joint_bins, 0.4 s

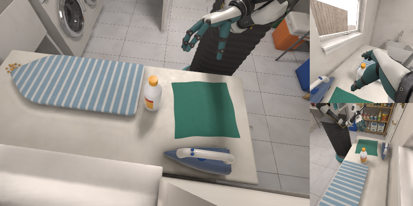R joints 38 -7 98 -51 -86 70, 580 -316 369, 59 -16 -79, 13 -95 29, 96, tips 15 -12 123, 21 106 124, 4 106 125, -13 107 122, -28 104 102. Torso joints 410. Camera 943 -436 709, -44 -3 -90, -13 99 3

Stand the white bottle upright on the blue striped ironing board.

128 131 110 98 126 193 255 128 128 128 128 128 128 128 128 128 128 128 128 128 128 128 128
